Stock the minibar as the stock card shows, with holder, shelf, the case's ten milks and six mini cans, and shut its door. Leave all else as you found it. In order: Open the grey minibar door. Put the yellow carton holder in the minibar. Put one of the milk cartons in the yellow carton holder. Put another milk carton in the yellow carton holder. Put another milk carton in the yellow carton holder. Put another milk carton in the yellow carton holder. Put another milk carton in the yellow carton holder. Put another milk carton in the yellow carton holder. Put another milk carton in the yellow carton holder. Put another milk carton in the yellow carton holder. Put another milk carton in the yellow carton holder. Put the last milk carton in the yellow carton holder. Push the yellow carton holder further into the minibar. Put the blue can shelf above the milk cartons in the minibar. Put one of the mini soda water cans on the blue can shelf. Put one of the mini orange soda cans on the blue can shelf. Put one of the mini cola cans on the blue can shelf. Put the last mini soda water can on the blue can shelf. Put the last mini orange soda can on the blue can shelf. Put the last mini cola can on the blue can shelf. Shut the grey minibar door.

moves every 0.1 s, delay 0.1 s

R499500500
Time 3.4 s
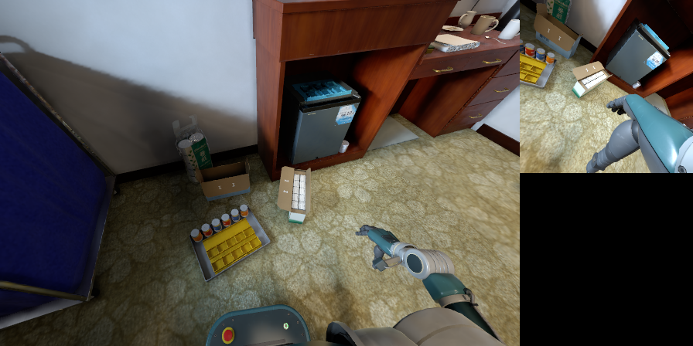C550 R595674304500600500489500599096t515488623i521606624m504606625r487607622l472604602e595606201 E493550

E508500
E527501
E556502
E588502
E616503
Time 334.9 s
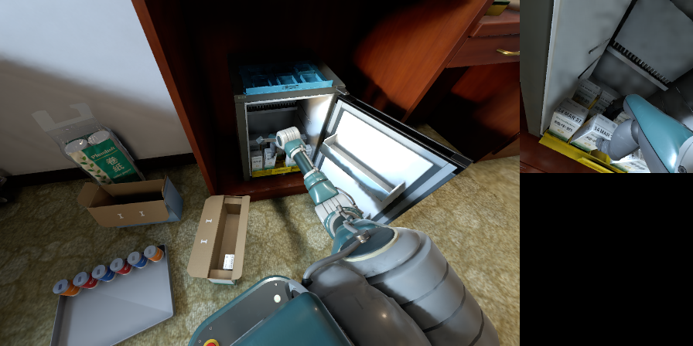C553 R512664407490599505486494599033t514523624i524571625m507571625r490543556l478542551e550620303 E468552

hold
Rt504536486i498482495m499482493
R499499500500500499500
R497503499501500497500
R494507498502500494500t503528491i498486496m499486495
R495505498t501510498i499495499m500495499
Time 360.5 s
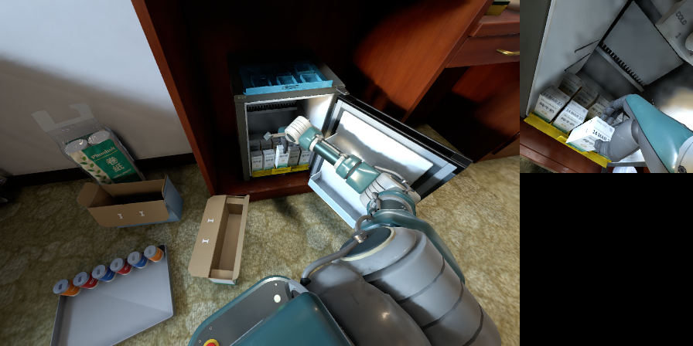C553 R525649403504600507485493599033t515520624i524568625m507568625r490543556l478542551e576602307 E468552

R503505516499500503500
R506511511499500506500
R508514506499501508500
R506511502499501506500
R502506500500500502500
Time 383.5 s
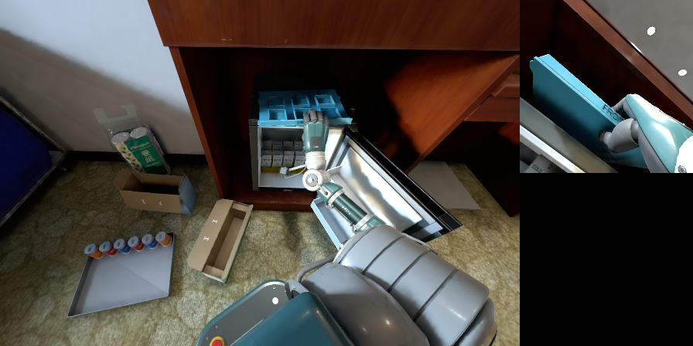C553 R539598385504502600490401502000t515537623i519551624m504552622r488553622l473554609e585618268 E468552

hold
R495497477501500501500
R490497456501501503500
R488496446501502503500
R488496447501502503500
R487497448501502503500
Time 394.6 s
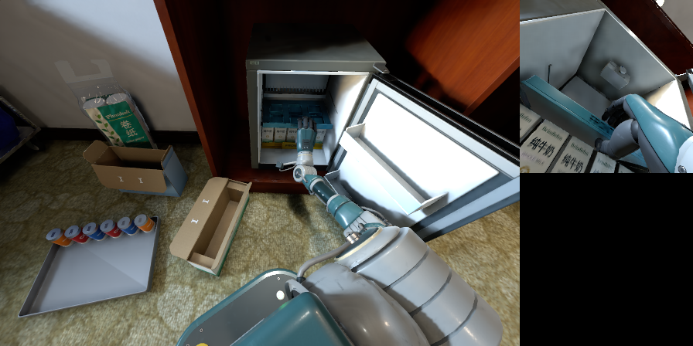C553 R542628411506512599500401512035t515522624i521572625m504572625r488572622l472574609e568621290 E468552

R494505483493500501500
R490510491488500501500
R490509498488500500500
R493506502492500500500
R496502506496500500500
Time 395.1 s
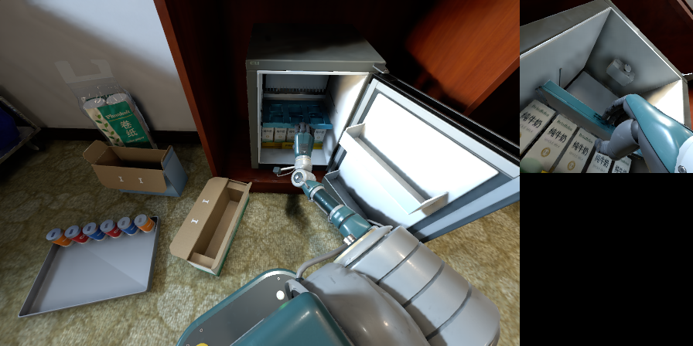C553 R539633406506529596501404529036t515521625i521572626m504572625r488573622l472575609e571624281 E468552

R499499509498500500500
R500499511498500500500
R500499511
R500498511499500500500
R499499510
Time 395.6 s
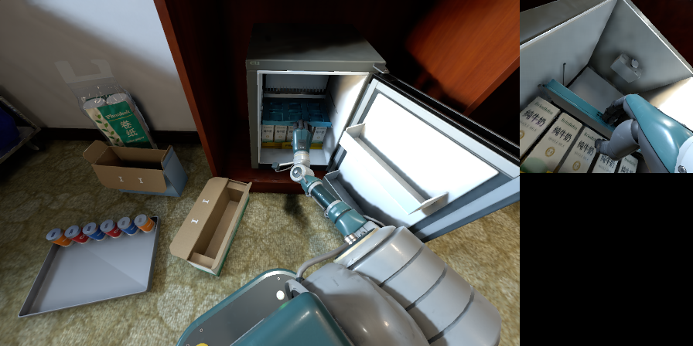C553 R538633411506533594502405532036t515521625i521572625m504572625r488573622l472575609e569624284 E468552

R499499506i499501500
R500500503499500500500
hold
Ri500504501
R500499501498501500500i500505501
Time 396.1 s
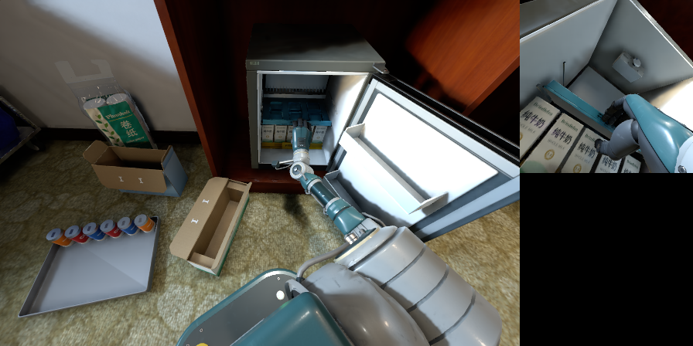C552 R538633413505533594502406533034t515521625i521569625m504571625r488573622l472575609e568624286 E468552

R499494495493503501500i500506501
R498486489487506502500m500502501
R497481484485506502500m500501501e489513480
R496479481484506502500i500499500e502502489
R496480479482507502500i500498500m500499500
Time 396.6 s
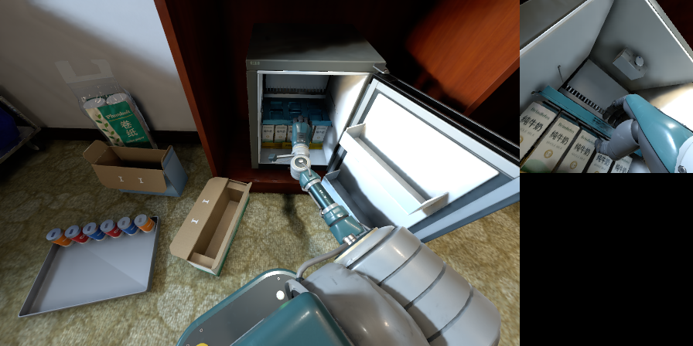C553 R537628407511550586508414550038t515521625i521575626m504573626r488573622l472575609e564628279 E468552

R494480477479507502500i500497500
R491481474476506503500
R487479469472503505500
R485479464468501506500
R483478462467500507500e496485534
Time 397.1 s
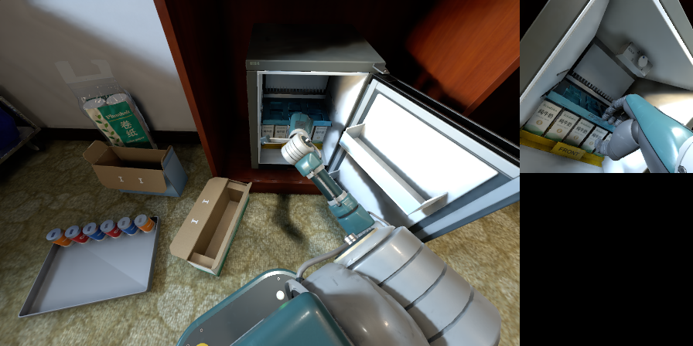C553 R532618392513583555520444580036t515521625i521572626m504572626r488573622l472575609e571623284 E468552

R485481467472499506500
R492489481484499503500
hold
hold
hold
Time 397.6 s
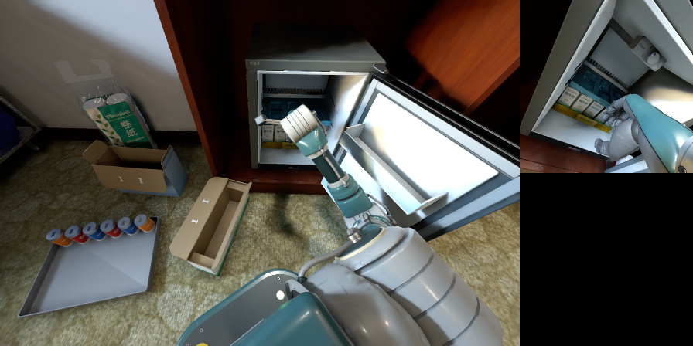C553 R527613380506597525522474594036t515521625i521572626m504572626r488573622l472575609e568618295 E468552

hold
hold
R500499501
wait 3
Ri501501500
Rt500494501i501508501m500504500r500496499l500499500
Rt500483501i502519502m501514501r501482489l502488498
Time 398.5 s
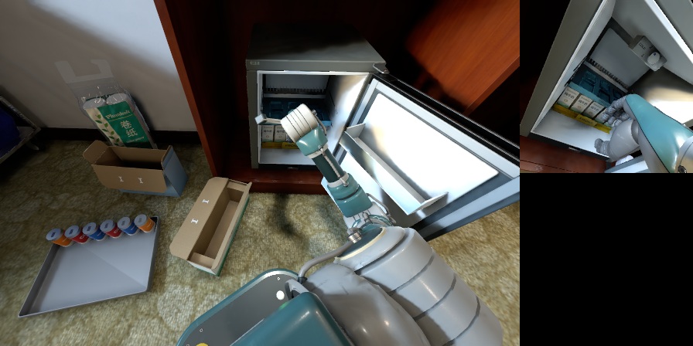C553 R527613380506597525522474594036t515521625i521572626m504572626r488573622l472575609e568618296 E468552

Rt500473500i502528500m502526501r502468469l505472486
Rt500473497i502526497m502529499r502471452l507464464
Rt500482497m502521498r502485459l504476455
Rr501498475l502491468
Rr500502493l500501485
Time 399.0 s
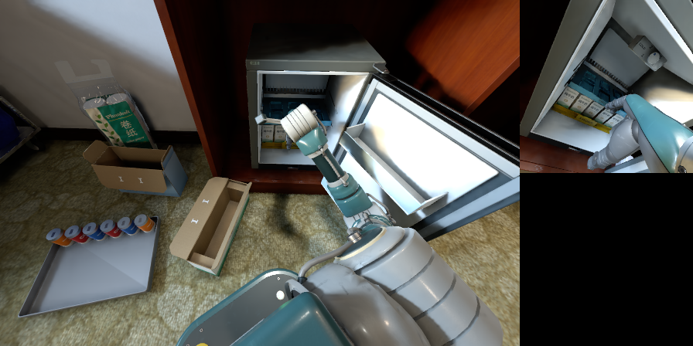C553 R527613380506597525522474594096t515491624i523602625m506603626r490539576l479538576e568618296 E468552

Rm500501500r500501496
Rl500501497
hold
B501502500
B502508501
B503515504
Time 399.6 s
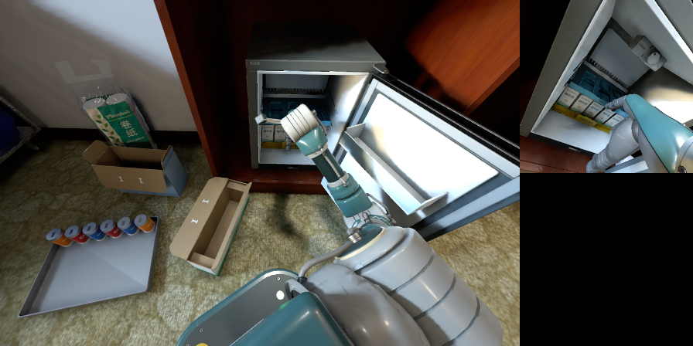C553 R527613380506597525522474594096t515488623i523602625m506606625r490540566l479539560e568618296 E468552

B505523506
B506531508
B508538509
B509544511
B510550512
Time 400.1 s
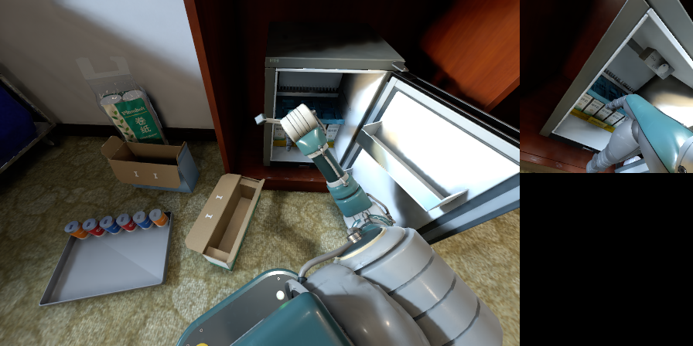C553 R527613380506597525522474594096t515488623i523602625m506606625r490540566l479539560e568618296 E468552

B511555513
B512559514
B513563516
B513566517
B514569517
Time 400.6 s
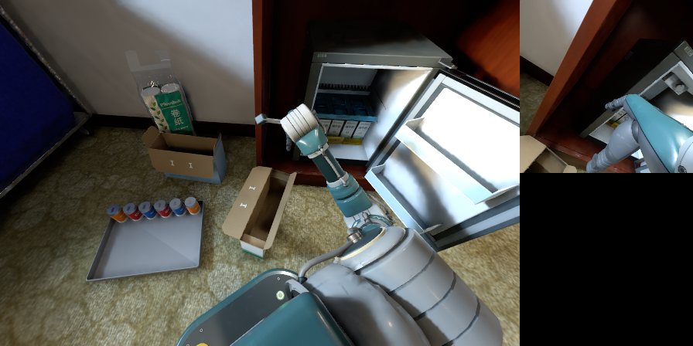C553 R527613380506597525522474594096t515488623i523602625m506606625r490540566l479539560e568618296 E468552

B514570517
B514570517
B514568517
B513567516
B513565516
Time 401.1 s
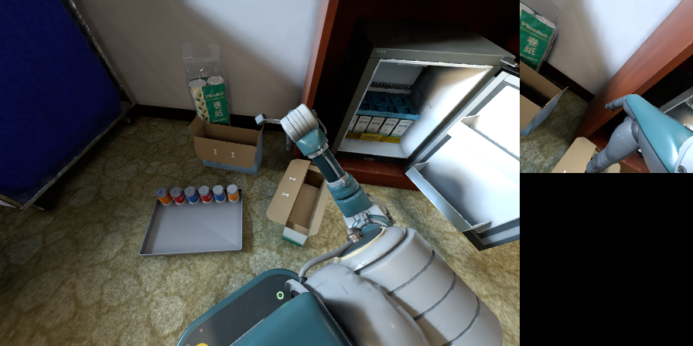C553 R527613380506597525522474594096t515488623i523602625m506606625r490540566l479539560e568618296 E468552

B512562515
B512557514
B511552513
B510547512
B508541510
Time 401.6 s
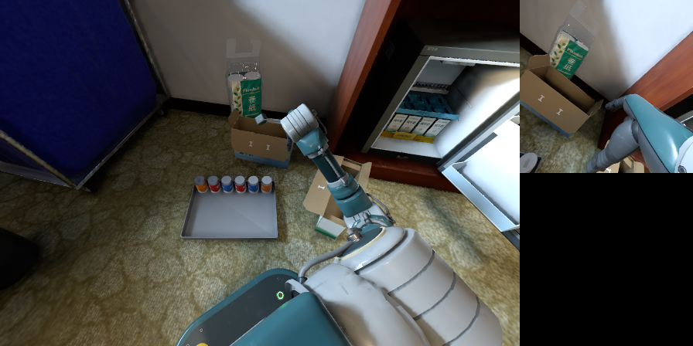C553 R527613380506597525522474594096t515488623i523602625m506606625r490540566l479539560e568618296 E468552

B507534508
B506527506
B504520505
B502512503
hold
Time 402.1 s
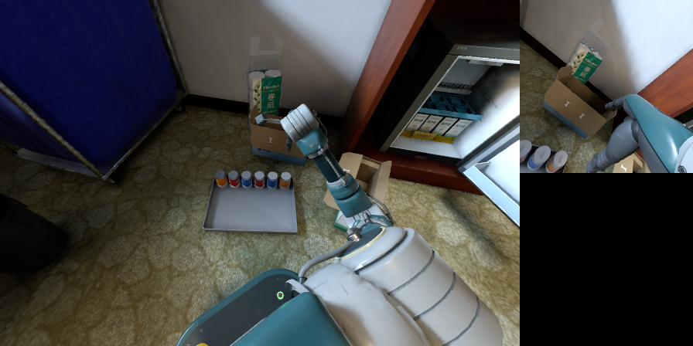C553 R527613380506597525522474594096t515488623i523602625m506606625r490540566l479539560e569618296 E468552

hold
hold
hold
hold
hold
hold
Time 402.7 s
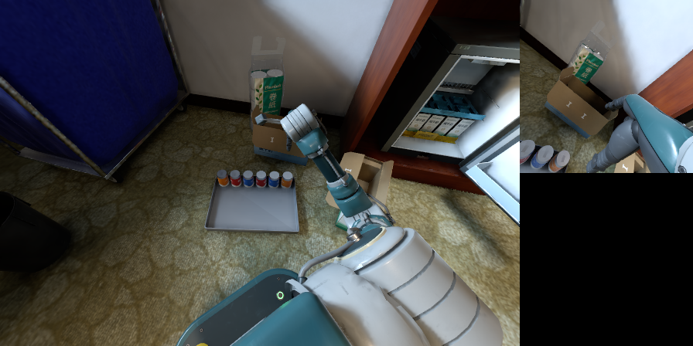C553 R527613380506597525522474594096t515488623i523602625m506606625r490540566l479539560e568618296 E468552

R493523504495500487500t500504501i500499500m500496500
R485548509490499475500t500510503m500497501
R482558511488499470500t500506501i501501500m500498500
R483557510488499470500t500506500i501498499m500494500
R483557510488499470500i501495499m500489500
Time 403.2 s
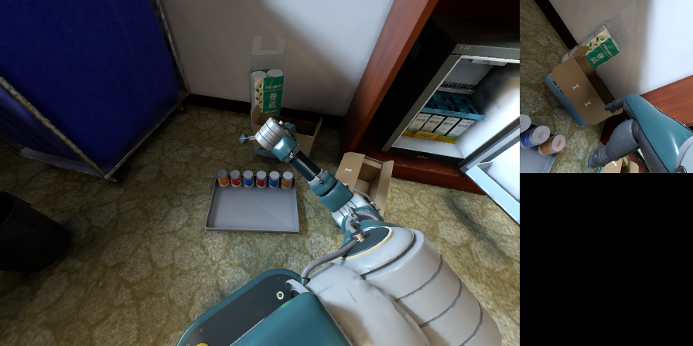C553 R522633384539591511514482597091t515495625i523599626m506603626r490540566l479539560e562617301 E468552

R483558510489498470500t500505500i500492499m500488500
R484555509490498472500t500505500i500492499m500490500
R486551508490499475500t500506500i500497500m500495500
R490535506493499482500t500505500i500497500m500497500
R495515502497499492500t500504500i500497500m500498500
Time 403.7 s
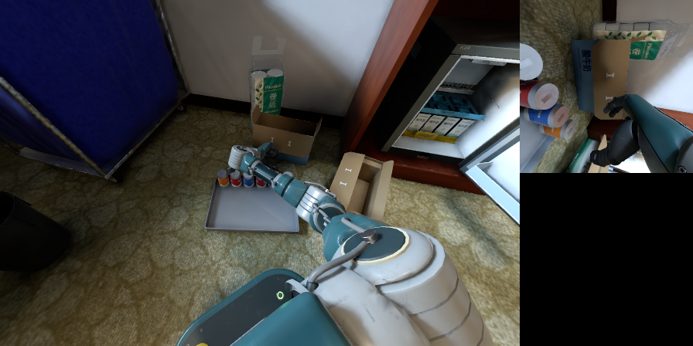C553 R516661388580560495507499600071t515503624i524589626m506589625r490540566l479539560e538619309 E468552

Rt500513500i499492500m500493499r500500498l500500498
Rt500504500i500499500m500498500r499500500l500500499
Rt500499500i500502500m500502500r500500501l501500500
Rt500494500r500500501l500500501
hold
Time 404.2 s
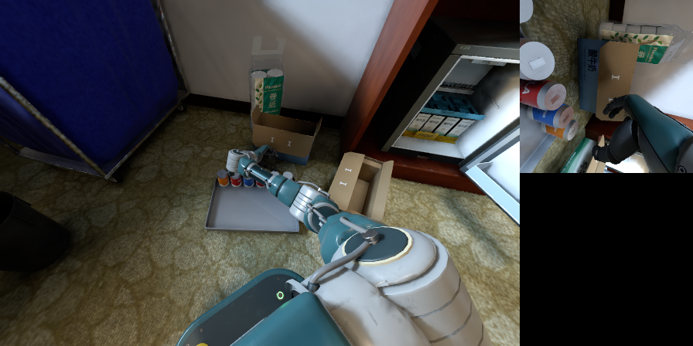C553 R516663388582557495506500600064t515508625i524587626m506587625r490540566l479539559e533618310 E468552

R501503500
R501517500
R501531500
R502537500
R502535500
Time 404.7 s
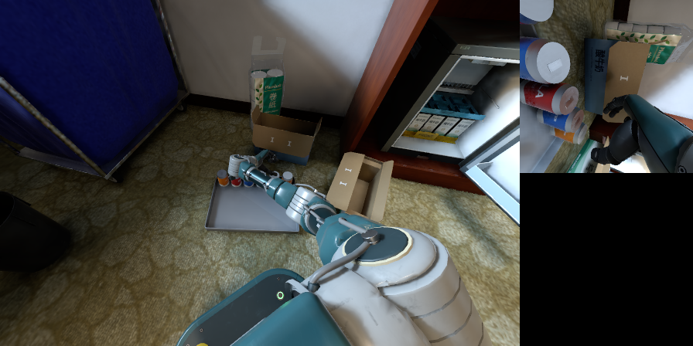C553 R516672389582557495506501600067t515506625i524588625m506589625r490540566l478539560e531619309 E468552

R501531500
R500527500
R500524500
R499520500
R500511499
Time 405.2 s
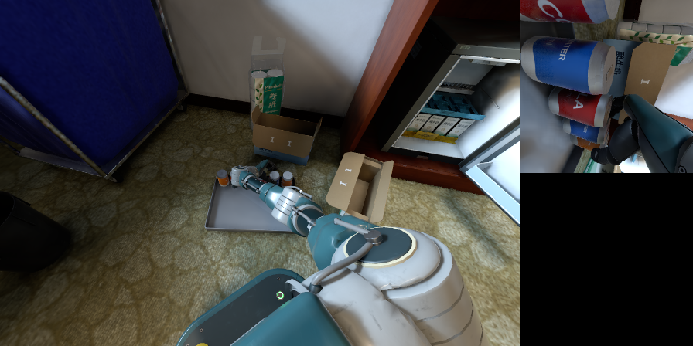C553 R517688389582557495506501600067t515506625i524588625m506589625r490540566l478539560e521619308 E468552

R500503500
hold
Rt500503500i500497500m500497500
Rt500509500i500491500m500491500
Rt500512500i500488500m500488500
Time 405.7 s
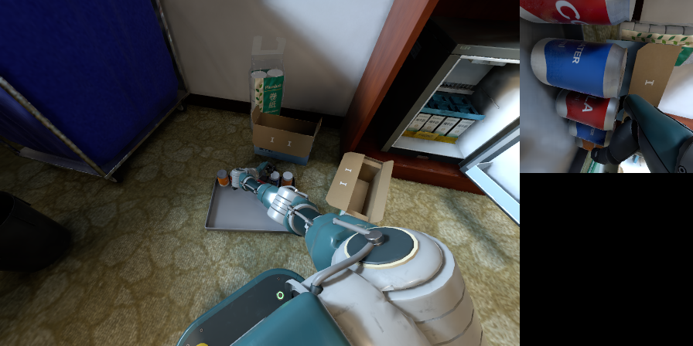C553 R517690389582557495506500600065t515507625i524586625m506587625r490540566l478539560e517618308 E468552

Rt500505500i500498500m500498500
Rt501517497i499493499m500493498r500500498l501500498
Rt502530493i499487498m500488497r500500497
Rt503537489i499481497m499483495l501501497
Ri499480497r500500497
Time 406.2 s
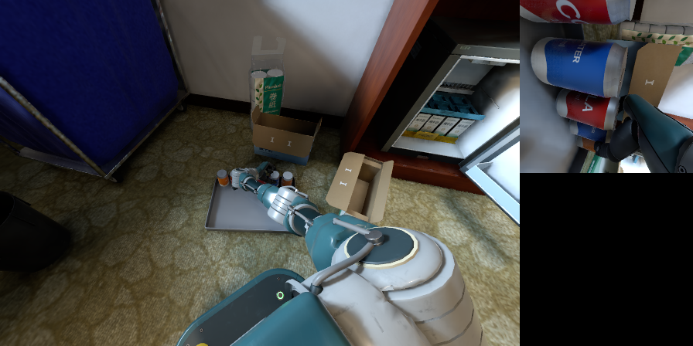C553 R517690389582557495506500600046t515518624i524580625m506579625r490540564l479539558e518618308 E468552

Rt503536489i498477496m499481495r500500497l501500498
Rt503532491i498479496m500483496l500500498
Rt502527493i498483497m500486497r500500497l500500498
Rt502521495i499487498m500490498l500500498
R500495499t501516498i499490499m500493499r500501497l500501498
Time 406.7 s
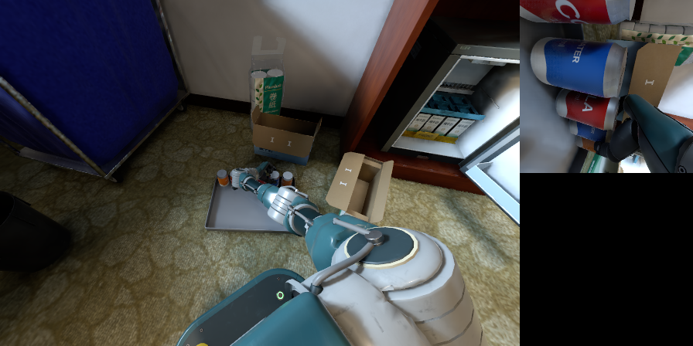C553 R517690389582557495506500600045t515518624i524579625m506577625r490540560l479540554e518618308 E468552

R500483499t501511498i500492499m500495499r500501497l500501498
R500473500t500509499i499494499m500497499l500501498
R500479500t500507499i499495499r499501499
Rt500510499i499493499r499502499l500501499
Rt500516498i499491499m500494499
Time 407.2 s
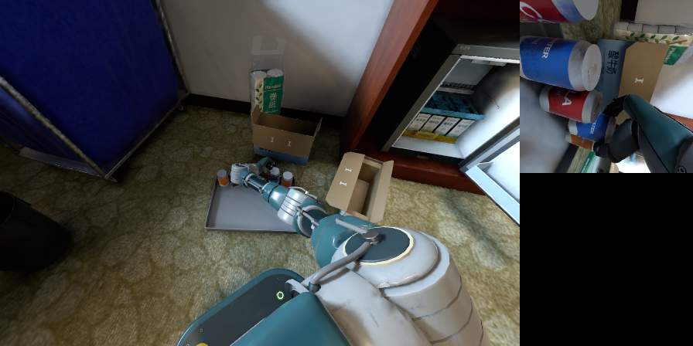C553 R517682389582558495506500600047t515516624i524579625m506577625r490541557l478541552e525620308 E468552

Rt501524495i499487498m500490498
R500493500t501526494i499486498m500489498
R500471500i499485498e517498504
R500450499t501523495i499486498m500490498e527496506
R500441498500499500500t501520496i498487498m500491498
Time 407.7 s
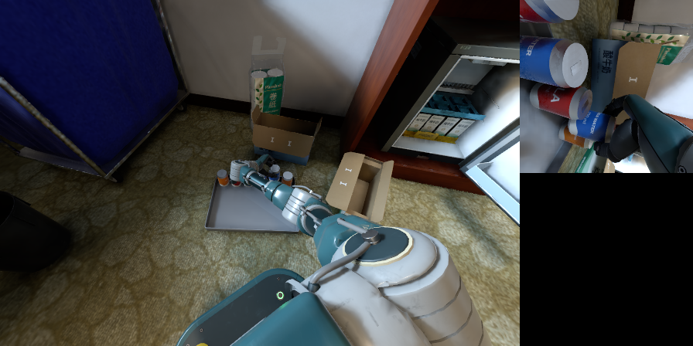C553 R517674389582557495506500600045t515517624i524579625m506577625r490543556l478542551e528620308 E468552

R500441496500496499500t501518497i498489499m500492498
R500444490501486497500t501516497i499490499m500493498
R499448484502475496500t501515498m500494499
R499450480502471496500t501514498
R499450480501470496500i499491499e556479497
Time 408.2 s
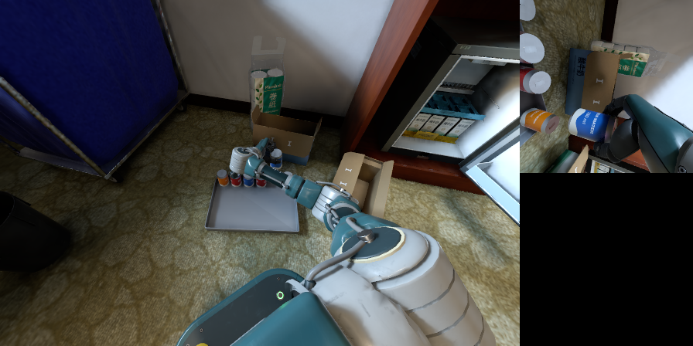C553 R516645385582555519479498598046t515516624i524579626m506577625r490543556l478542551e549617308 E468552

R500451480501470495500m500495499e555471499
R501451480502471496500t500514498r500501499e554465498
R501451481502471496500t500513498
R501450482501470496500
R502450482501470496500
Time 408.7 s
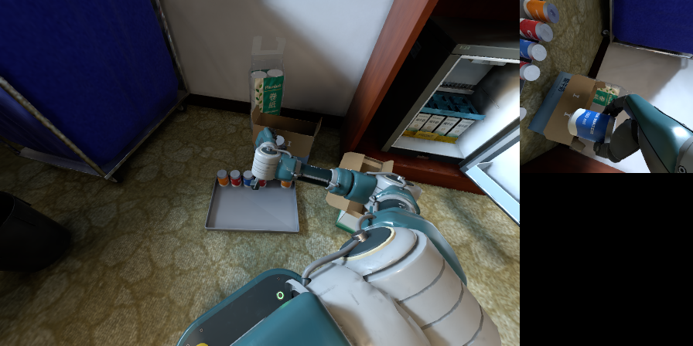C553 R515618376563547562430499571046t515516624i524578626m507577625r490543556l478542551e578601306 E468552

R501455483502473497500
R500473489501484498500
R499490496t501514498
hold
R500498501500500500500
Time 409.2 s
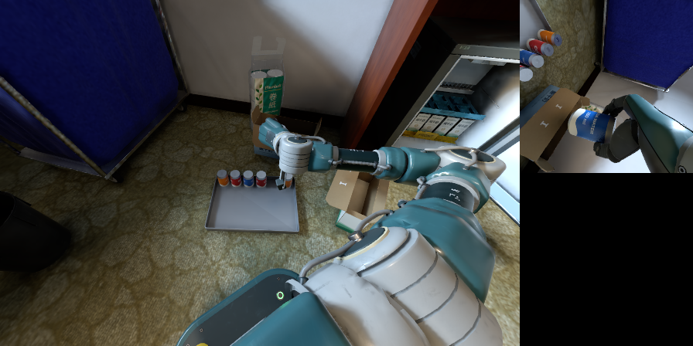C553 R514603371542544579411501546046t515516624i524578626m507577625r490543556l478542551e595575304 E468552

hold
hold
R500499499 B500499499
B500494496
B501486490
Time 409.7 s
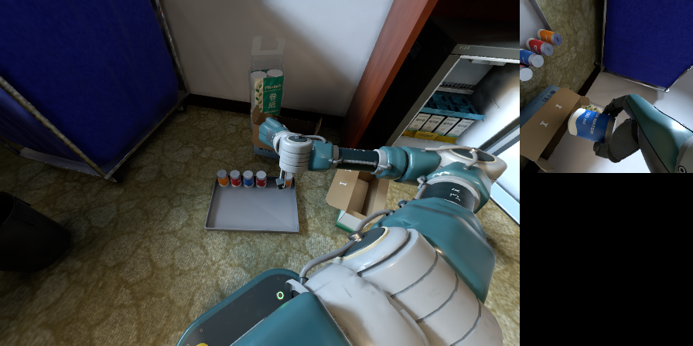C553 R514603371542544579411502546046t515516625i524578626m507577625r490543556l478542551e595575304 E468552

B502476484
B503466478
B503459472
B503453468
B503448465
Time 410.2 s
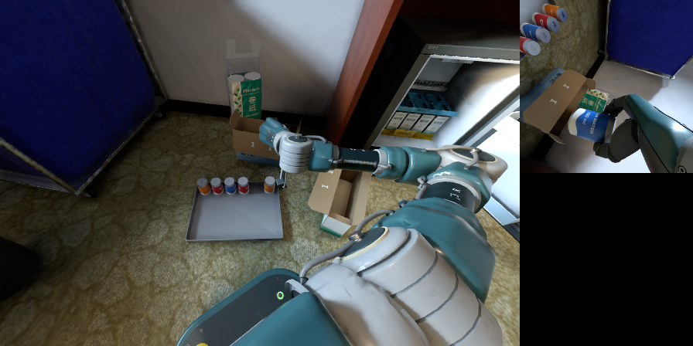C553 R515603371542544579411502546046t516516625i524578626m507577625r490543556l478542551e593575303 E468552

B504445462
B504444461
B503444461
B503445463
B503448464
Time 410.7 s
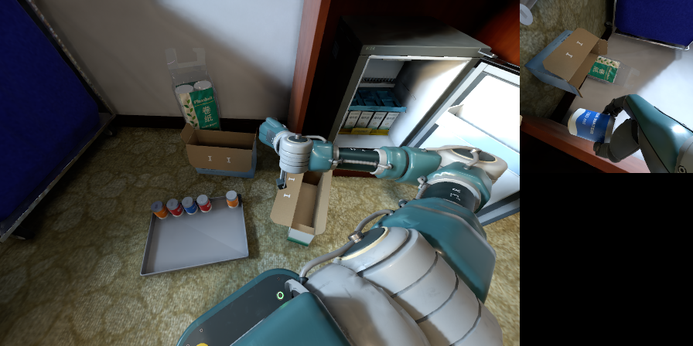C553 R514603371542544579411502546046t516516625i524578626m507577625r490543556l478542551e592575303 E468552

B503453468
B503460472
B503467478
B502476483
B501485490
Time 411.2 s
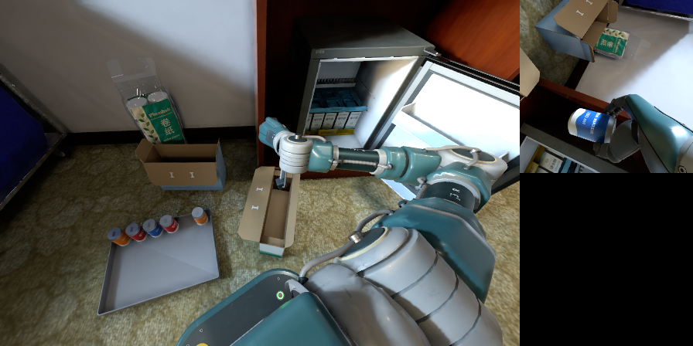C553 R514603371542544579411502546046t515516625i524578626m507577625r490543556l478542551e594575303 E468552

B500494496
hold
B500500499
B501498498
B501496497
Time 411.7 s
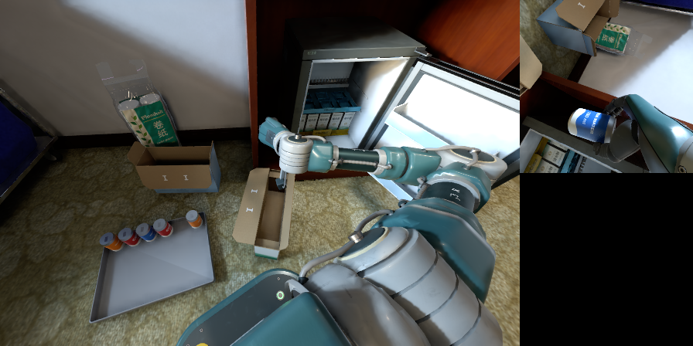C553 R514603371542544579411502546046t516516625i524578626m507577625r490543556l478542551e595575304 E468552

B501494497
B500494496
B500493495
B501493495
B501492495
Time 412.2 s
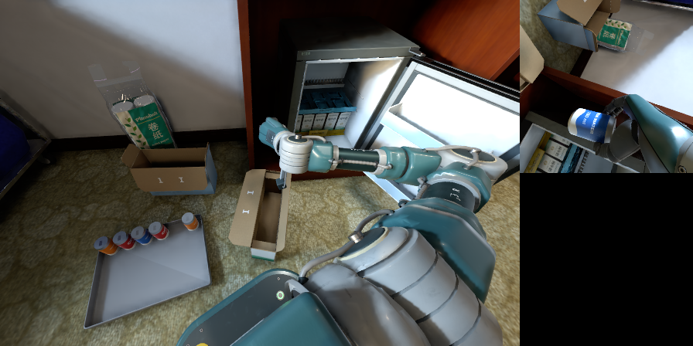C553 R514603371542544579411502546046t516516625i524578626m507577625r490543556l478542551e595575304 E468552

B501491494
B501491494
B501490493
B501490493
B501490493
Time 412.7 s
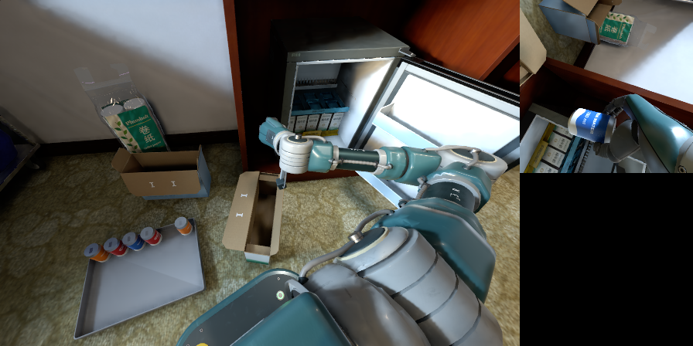C553 R514603371542544579411502546046t516516625i524578626m507577625r490543556l478542551e595575304 E468552

B501490493
B501489493
B501489493
B501489493
B501490493
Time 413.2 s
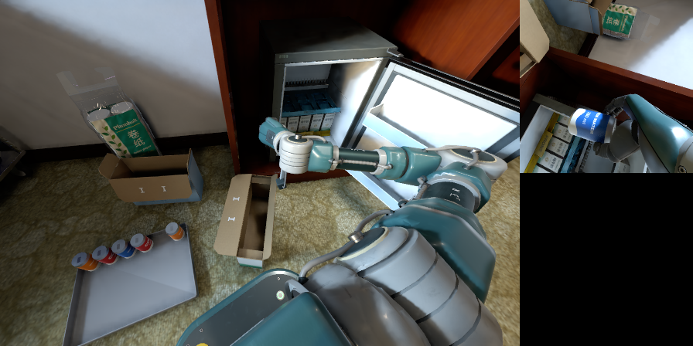C553 R514603371542544579411502546046t516516625i524578626m507577625r490543556l478542551e595575304 E468552

B501490493
B500491493
B500491493
B501491494
B501492495
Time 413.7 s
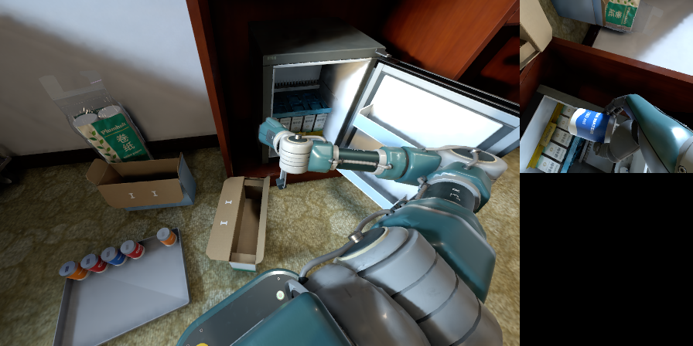C553 R514603371542544579411502546046t516516625i524578626m507577625r490543556l478542551e595575304 E468552

Rt502514498i498491499m500494498 B501493495
B501494496
B501495496
Rt500516498i498490499 B500495497
Rt500517497m500494498 B500496498
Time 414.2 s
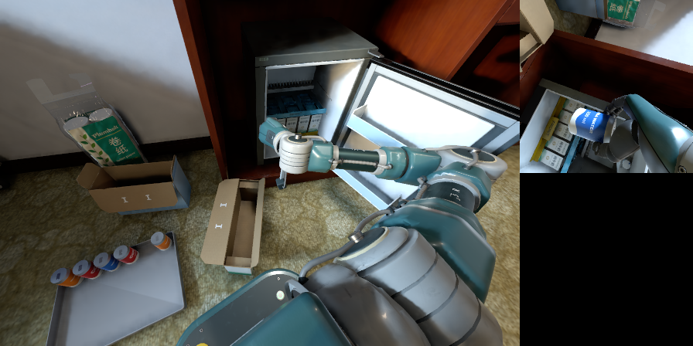C553 R514603371542544579411502546046t517516625i523578626m507576625r490543556l478542551e595575304 E468552

Rt500518497 B500497499
hold
Rt499518497
B500500499
hold
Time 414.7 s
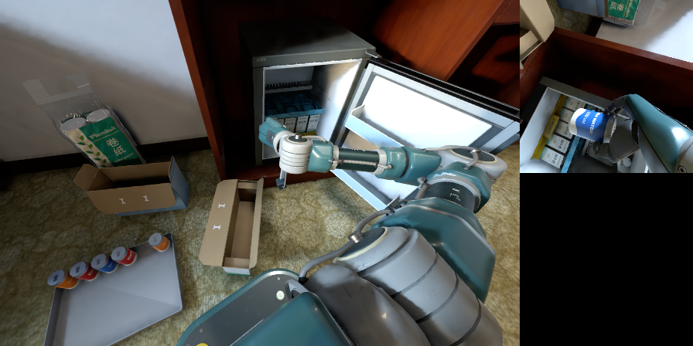C553 R514603371542544579411502546046t516516625i523578626m507577624r490543556l478542551e595575304 E468552

B500499499
B500498499
B500497498
B500497498
B501497498
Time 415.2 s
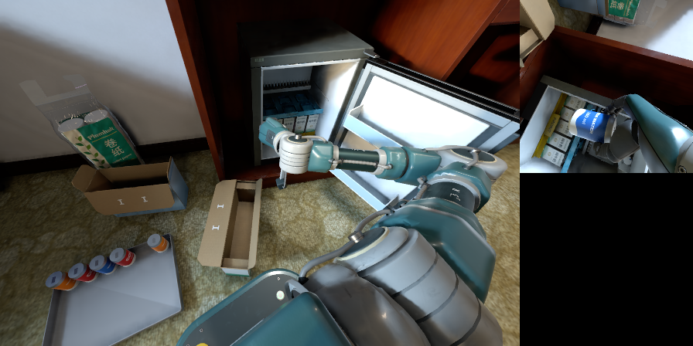C553 R514603371542544579411502546046t515516625i523578626m507577625r490543556l478542551e595575304 E468552

B501496498
B501496497
B500495497
B500495497
B500495497
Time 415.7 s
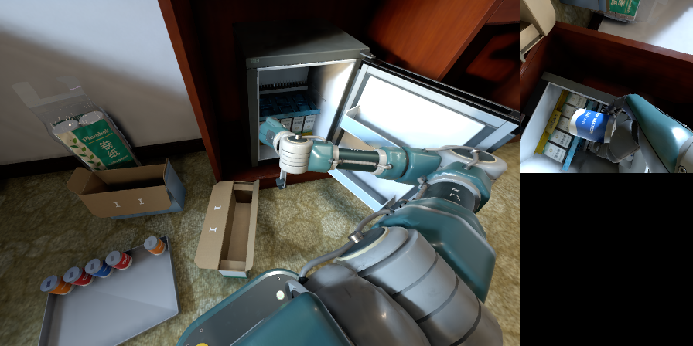C553 R514603371542544579411502546046t515516625i523578626m507577625r490543556l478542551e595575304 E468552

B501495496
B501495496
B500495496
Rt500517497i500490499 B500495496
B500495496
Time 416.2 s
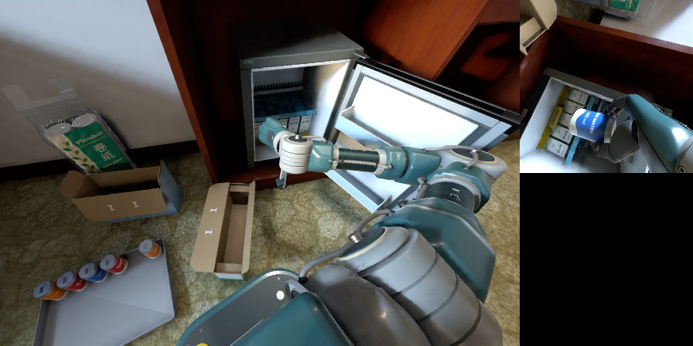C553 R514603371542544579411502546046t515516625i523578626m507577625r490543556l478542551e595575304 E468552

B501495497
B501495497
Rt500516497m500494499 B501495497
B500502501
hold
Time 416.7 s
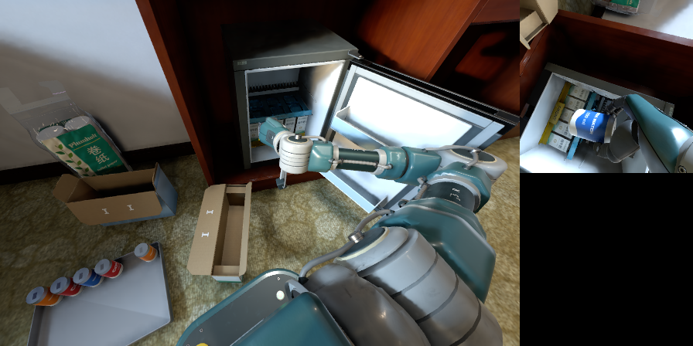C553 R514603371542544579411502546046t515516624i524578626m507577625r490543556l478542551e595575304 E468552

hold
hold
hold
hold
hold
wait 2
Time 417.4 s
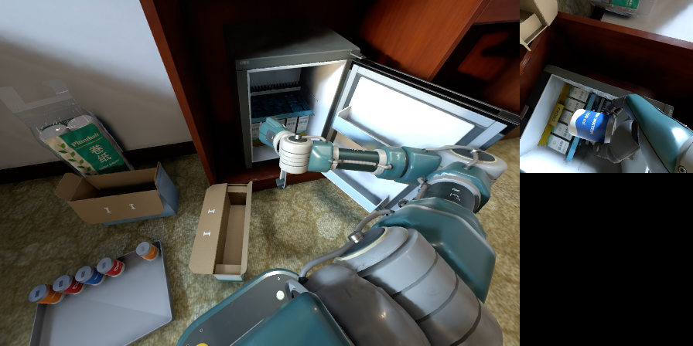C553 R514603371542544579411502546046t515517624i524578626m507577625r490543556l478542551e595575304 E468552

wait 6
Rt502516498
B500503502
B500505503
B499506504
Rt500515498i499491499m499494499 B499504503
Rt500514498e501503498 B500498499
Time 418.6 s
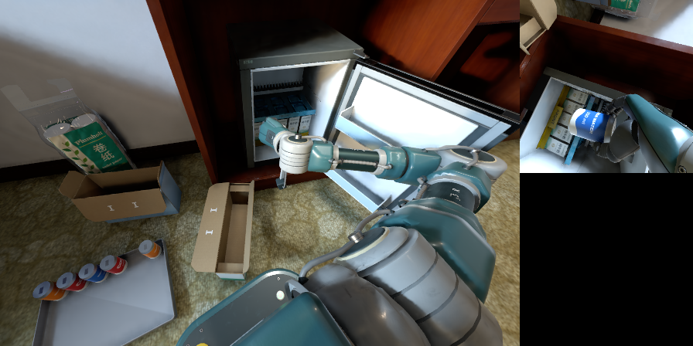C553 R514603371542544579411502546046t516516625i524578626m507577625r490543556l478542551e596575304 E468552

Rm499495499e500513495
R500500500t500513498i499492499m500495499e498523492
Re496530489
R499498499e494534487
Re491537485
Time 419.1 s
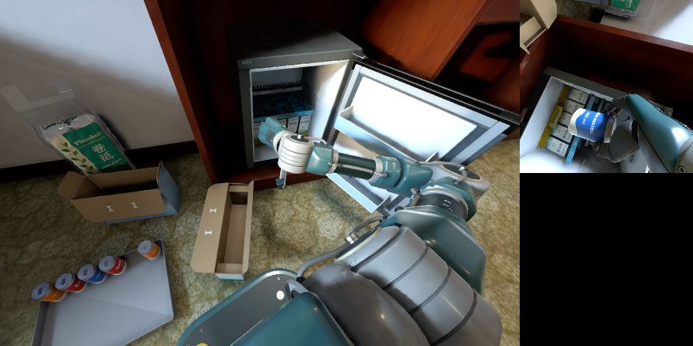C553 R514603371542544579411502546046t516516625i524578626m506577625r490543556l478542551e594584301 E468552

R499498500e488540484
R499498500501500500500e484541483
Re481540482
Re478539482
R499498499e474538482
